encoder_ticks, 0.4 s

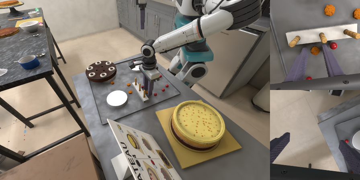R joints 95 16 -79 105 -82 100 -90, 372 -15 218, 0 0 -100, 0 100 0, 128. L joints -8 100 -21 111 -91 59 50, 324 474 21, 0 0 -100, 50 -87 1, 38. Torso joints 355. Base. Camera 332 985 545, 9 -70 -71, -100 -8 -5
3129,2235,1146,3242,1114,3190,1021,128,1953,3184,1812,3316,1013,2721,2621,38,355,0,0,2048

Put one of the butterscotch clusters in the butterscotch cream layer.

3130,2234,1146,3242,1114,3190,1021,128,1950,3178,1814,3315,1005,2722,2624,18,355,0,0,2048
